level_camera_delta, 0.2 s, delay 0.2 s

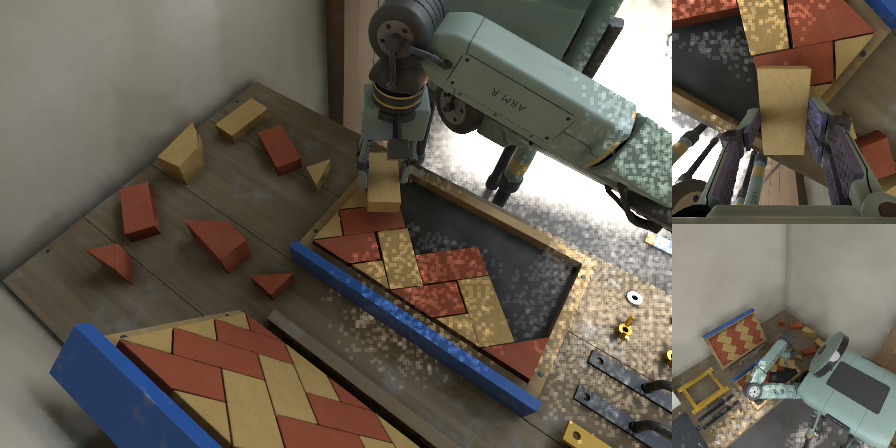R 72 493 412, -1 100 0, -100 -1 3, 50. Base. Camera 1454, -1 84 54, 100 1 0

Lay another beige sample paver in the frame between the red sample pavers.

R562515449500481499491 B500500500
